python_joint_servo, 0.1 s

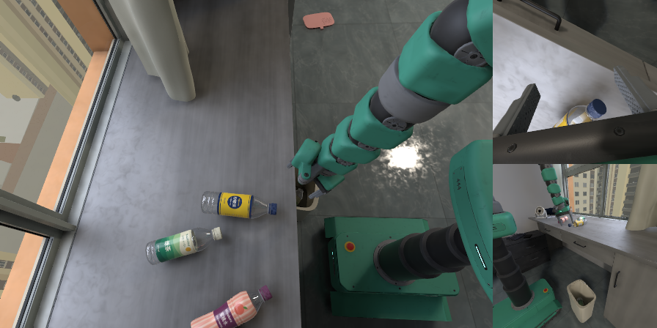R joints 16 12 1 34 0 -3 -56, 490 -126 880, 30 -6 -95, -58 78 -23, 90. Torso joints 385. Camera 595 165 1576, 6 -43 -90, -100 -4 -5
arm.servo_j([0.277, 0.205, 0.019, 0.589, 0.006, -0.046, -0.976])
arm.gripper.move(0.090)
torso.move(0.385)

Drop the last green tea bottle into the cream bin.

arm.servo_j([0.193, 0.209, 0.029, 0.558, 0.076, -0.016, -0.899])
